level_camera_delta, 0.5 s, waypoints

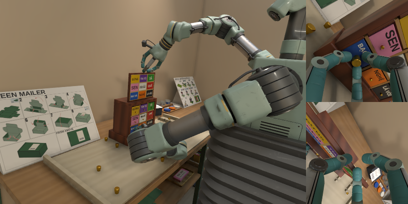R -32 69 972, -53 76 38, 21 -32 92, 21, tips 0 -18 147, 16 9 146, -16 10 147. L -49 382 877, -80 0 59, 0 -100 0, 21, tips 0 18 146, 16 -10 146, -16 -9 146. Base. Camera 456, 2 24 97, 100 -9 0

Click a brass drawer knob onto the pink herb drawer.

R499507500500500499507t500491502i500500500m498498500 L515499488500500499511t500506500i505497500m495497500 B500500500
